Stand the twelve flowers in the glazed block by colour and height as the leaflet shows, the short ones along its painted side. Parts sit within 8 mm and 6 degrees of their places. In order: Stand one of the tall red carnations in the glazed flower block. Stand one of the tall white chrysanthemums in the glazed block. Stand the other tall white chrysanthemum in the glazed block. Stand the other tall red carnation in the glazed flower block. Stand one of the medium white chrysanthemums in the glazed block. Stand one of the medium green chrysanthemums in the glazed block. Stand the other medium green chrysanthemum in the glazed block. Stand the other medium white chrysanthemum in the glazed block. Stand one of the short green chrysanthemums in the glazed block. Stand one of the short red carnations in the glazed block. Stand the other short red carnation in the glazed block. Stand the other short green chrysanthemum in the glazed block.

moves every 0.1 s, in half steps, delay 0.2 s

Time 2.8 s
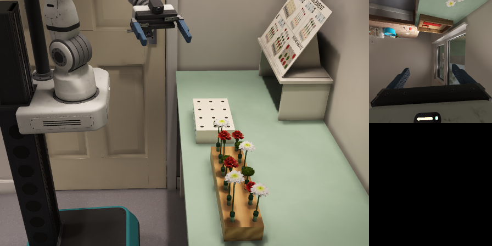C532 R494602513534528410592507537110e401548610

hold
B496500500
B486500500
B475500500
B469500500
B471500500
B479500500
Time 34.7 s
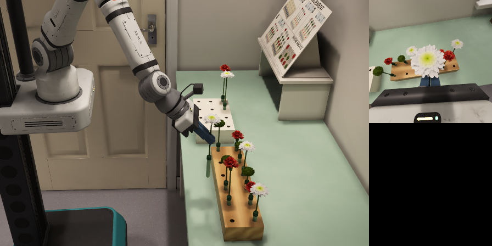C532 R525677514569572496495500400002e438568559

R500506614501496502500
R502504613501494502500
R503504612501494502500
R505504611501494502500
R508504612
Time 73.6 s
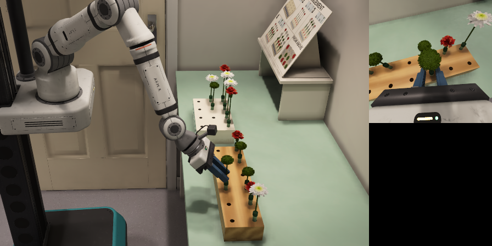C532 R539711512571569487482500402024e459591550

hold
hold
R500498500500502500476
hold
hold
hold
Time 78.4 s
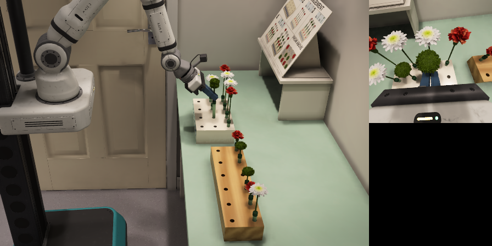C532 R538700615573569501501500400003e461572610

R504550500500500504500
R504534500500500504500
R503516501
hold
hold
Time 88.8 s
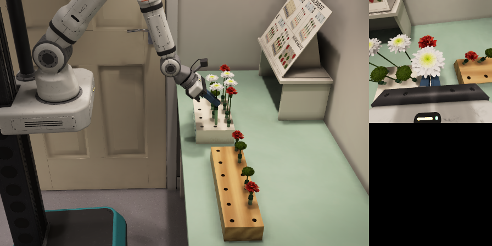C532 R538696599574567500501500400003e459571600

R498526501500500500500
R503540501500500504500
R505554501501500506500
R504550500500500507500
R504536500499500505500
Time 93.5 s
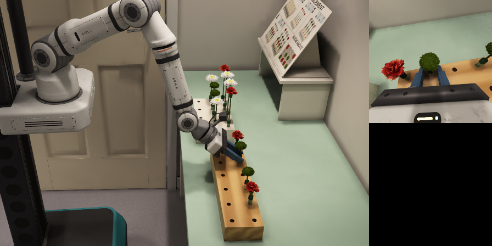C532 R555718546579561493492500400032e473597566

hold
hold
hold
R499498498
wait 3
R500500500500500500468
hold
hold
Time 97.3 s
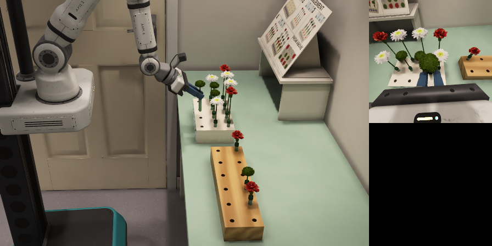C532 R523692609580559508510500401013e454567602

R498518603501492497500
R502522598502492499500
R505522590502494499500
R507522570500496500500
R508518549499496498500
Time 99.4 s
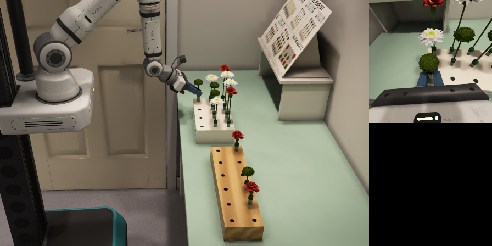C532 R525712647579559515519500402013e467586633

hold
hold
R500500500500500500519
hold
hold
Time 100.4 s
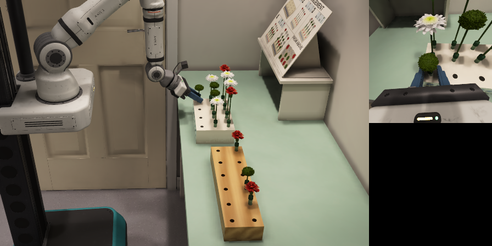C532 R525717647578561515519500402032e470589634

R486490496
R471478494
R458466492
R450464483
R456468456500502500500
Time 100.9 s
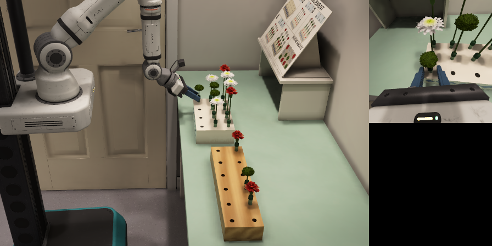C532 R521714646578561515519500402032e468587634

R468474426500506500500
R495486405502508499500
R521496397501510497500
R533500395500512496500
R536498395500512496500
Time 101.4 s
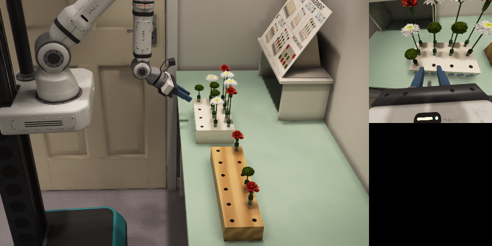C532 R514708629579560512514501401032e465579624

R536500395501510497500
R538500396500510496500
R540502395500510496500
R541500397500510496500
R541500397500512496500
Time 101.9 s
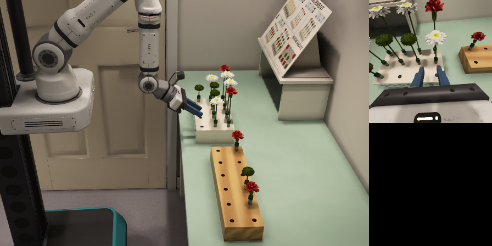C532 R524708601582557504505501400032e470581601

R540504399500512496500
R544506405500510496500
R543506412498508497500
R536508432499506498500
R529508455499504498500
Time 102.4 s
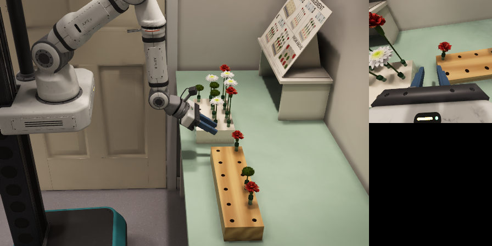C532 R536709573584554496495501400032e470585582

R521506473
R516504484500502500500
R508502490
hold
hold
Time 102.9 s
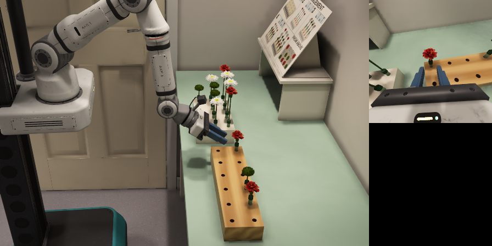C532 R543711564584553494493500400032e471589575

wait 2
R514508501
R532516500
R543524498499500498500
R545526497
R534522499500500500500
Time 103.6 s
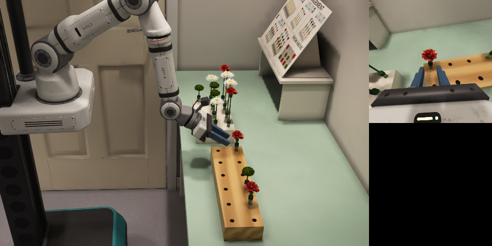C532 R546713564584553494493500400032e473592575

R523514500
R512506500
hold
hold
R499498498
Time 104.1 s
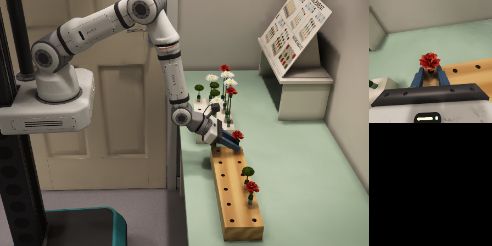C532 R554718563585553494493500400032e478598575

R499498498500500500468
hold
R500500500
hold
hold
hold
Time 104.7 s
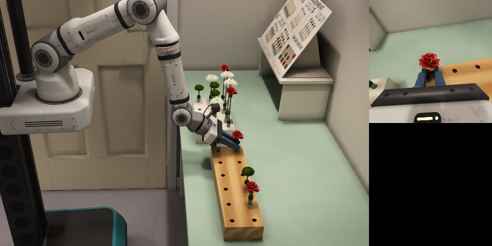C532 R554718563585553494493500400014e478598575

hold
hold
R500482500
R500464500
R498446501
R497436502
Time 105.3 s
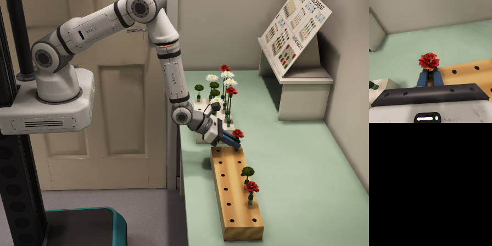C532 R554715563585553494492500400013e477597576

R488426512
R472422523501498502500
R451434543500496500500
R432452559500494500500
R425466570501494502500
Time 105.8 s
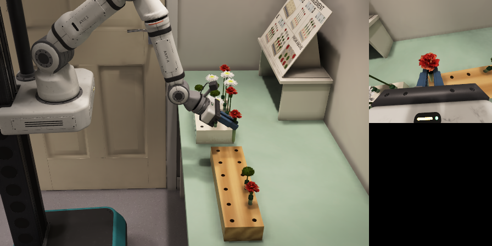C532 R550697567585553495493500400013e467582580

R425474574501494502500
R428484582500492500500
R435492587500492500500
R452502596500492500500
R469512604500492500500
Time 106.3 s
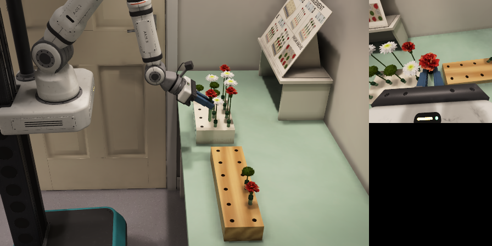C532 R530689587584554500499500400013e456569590

R482522608500492500500
R491526607500492500500
R501528604502492499500
R508532595502494499500
R509532574500494500500
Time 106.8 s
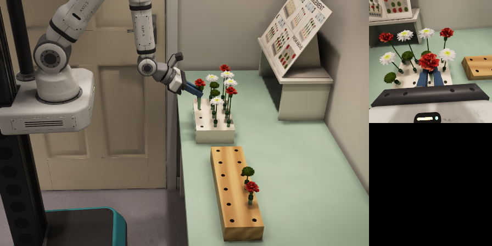C532 R523694615584554505506500400013e458570608

R507528552
R506520529
R503514517502498499500
R502508508
hold
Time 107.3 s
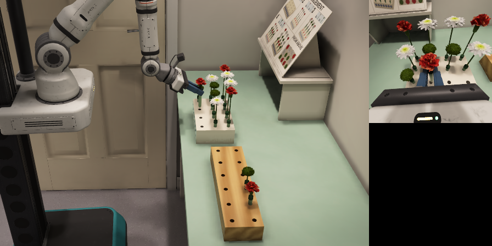C532 R526701630584553508510500400013e464577622

hold
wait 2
R500506500497500499500
R501516502
R499522503
R498526501
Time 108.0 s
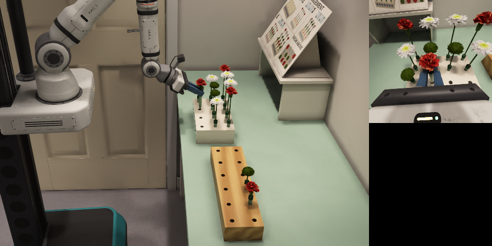C532 R526702631584553509510500401013e465579623

R499540498
R500554500
R500550500
R500536500
R499518498
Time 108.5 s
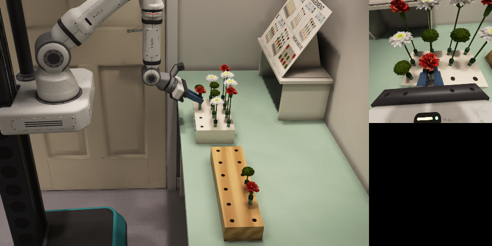C532 R526712631584553508510499401013e473588625

hold
hold
R500500500500500500519
hold
hold
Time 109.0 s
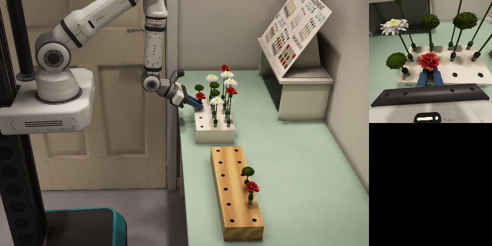C532 R526717631585553508510499401013e476593626

hold
hold
hold
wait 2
R486490499
R467480496
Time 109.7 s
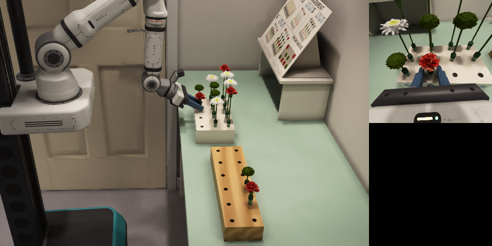C532 R526717631584553508510499401032e476593626

R451472492
R446474483501502502500
R463494450499502503500
R485512416499504505500
R506516396
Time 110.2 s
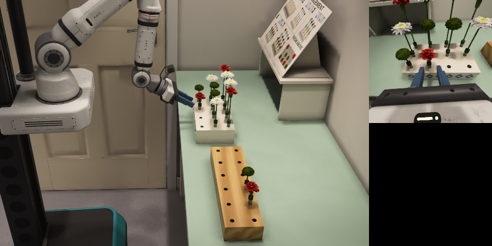C532 R515712628584553508510500400032e472588626

R518506392501504502500
R522498392500504500500
R522494392500504500500
R522494392498504501500
R522492392498506501500
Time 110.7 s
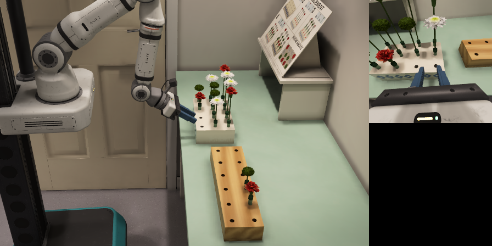C532 R518714600583556505506500400032e476589599

R523492393500506500500
R522492392
R522492392500504500500
R522492392500504500500
R523492393500504500500
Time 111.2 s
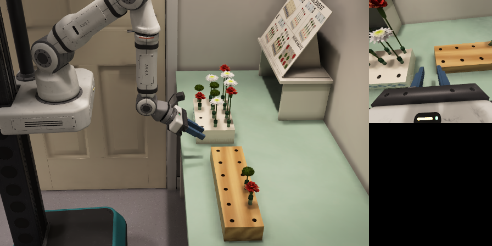C532 R524712570583556502503500400032e469587574

R523492393500506500500
R523492393
R523492393498504501500
R522492392498504501500
R523492393500506500500
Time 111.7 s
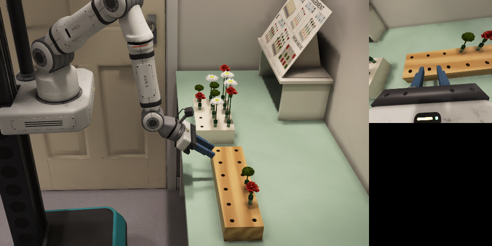C532 R531710541583556499499500400032e461588558

R525492392
R526494394500504500500
R529496399500504500500
R531498407500504500500
R529500427
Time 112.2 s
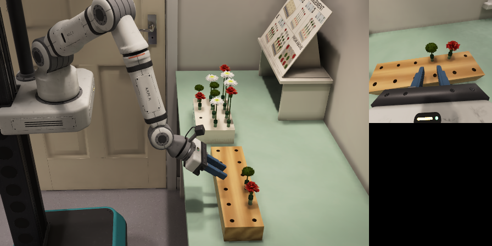C532 R538708512583556496495500400032e457593546

R525504448
R518504468500502500500
R512502481
R507502491
hold
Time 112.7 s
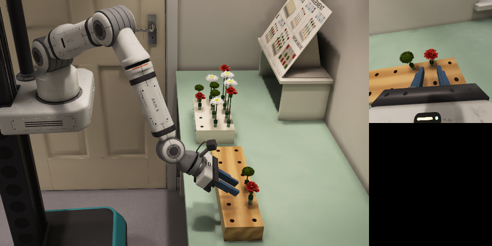C532 R544709496583556495493500400032e457601539

hold
hold
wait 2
R514510501500502500500
R531522501
R543532498498502501500
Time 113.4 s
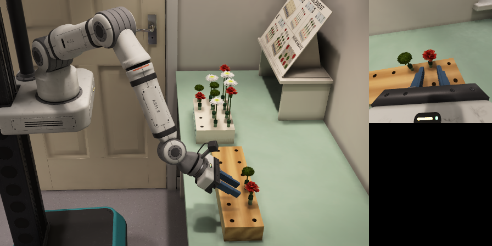C532 R545710496583556494493500400032e457602539

R546532496
R537524496
R524516497
R511508498
hold
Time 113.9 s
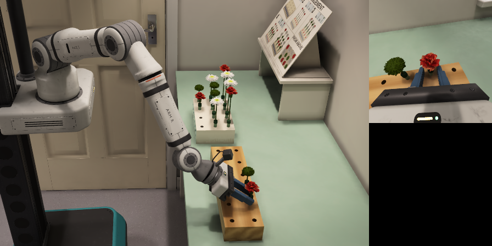C532 R556717495582556493492499400032e463612539

hold
hold
R500498500502500499468
hold
R500500500
hold
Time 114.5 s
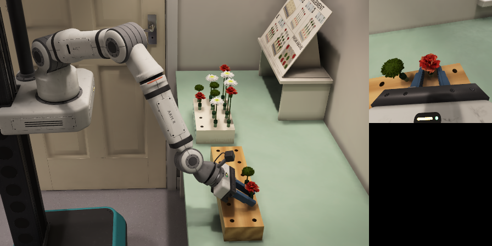C532 R557718495583556493492500400031e464613539

hold
hold
hold
hold
R500482500
R500464500498500501500
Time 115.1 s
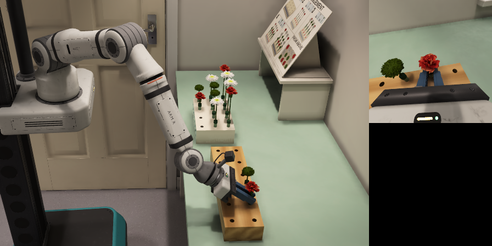C532 R557718495583556493492500400013e464613539

R498448501
R497438502
R487430510
R472430523
R451448547501502502500
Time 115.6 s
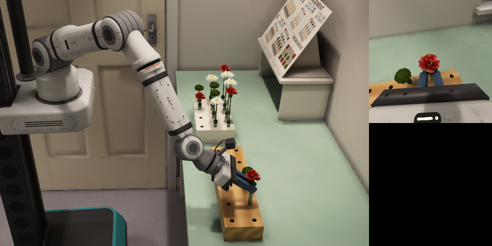C532 R556706495582556493492499400013e462605541

R438468569
R444486586501500502500
R455494596
R463500603
R467502605
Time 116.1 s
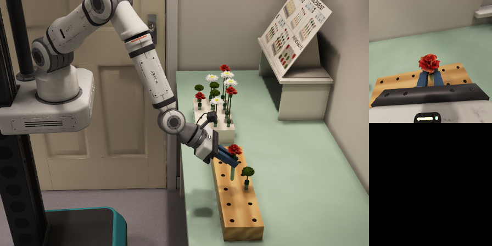C532 R543695512582557492490500400013e455587550

R469504604500498500500
R471504605
R473504604500498500500
R473504604
R473502604
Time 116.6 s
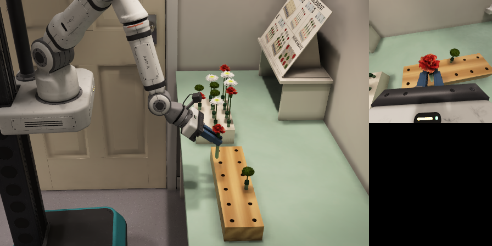C532 R534696541582557492491499400013e455577563

R474504606
R474504606502498499500
R477504607
R479504605
R480504607
